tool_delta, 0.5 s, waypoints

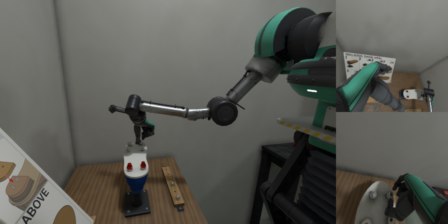R -113 317 692, 0 100 0, 25 0 97, 15, tips 17 25 106, 17 68 108, 6 43 74, -10 40 65, -21 39 60. L -38 -151 229, -13 68 72, 85 -29 43, 96, tips 15 12 123, 21 -106 124, 4 -106 125, -13 -107 122, -28 -104 102. Base. Camera 494, 1 24 97, 100 -2 0

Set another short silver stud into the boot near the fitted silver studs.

R456490477500500432501t500500500i500499500m500500500r500500500l500500500 L500500500 B500500500
